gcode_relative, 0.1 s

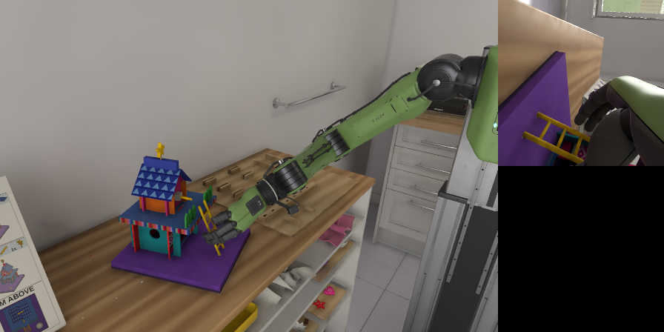R 518 -505 957, 30 -78 -55, 93 36 0, 52, tips 15 13 124, 24 80 125, 6 80 125, -10 40 66. Base. Camera 1058 -1 1439, -73 -55 -39, -61 79 3

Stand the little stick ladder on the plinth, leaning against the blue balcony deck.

G91 G1 X0.0 Y-0.1 Z5.7 A0.0 B0.0 C0.0 S52.6
